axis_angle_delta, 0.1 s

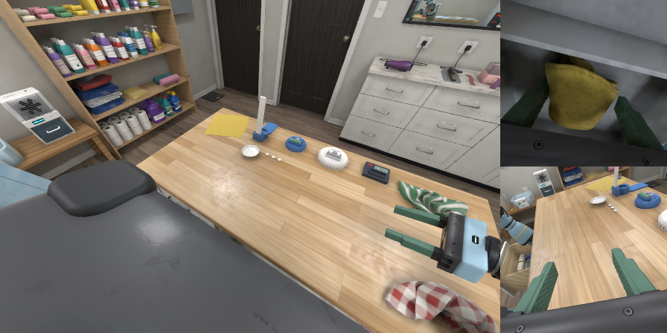R 464 -143 1017, 17 92 -34, 98 -18 -2, 68. L 291 470 464, 36 0 -93, 0 100 0, 82. Base. Head 32 47. Camera 136 42 1392, 58 36 -73, 53 -85 0

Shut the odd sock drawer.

right position: 0.0 0.0 0.0
left position: -0.1 -0.1 0.9; rotation: 0.55 -0.82 -0.14 0.4; gripper: 8.9
base: 0.0 0.0 0.0
head: 0.0 0.1
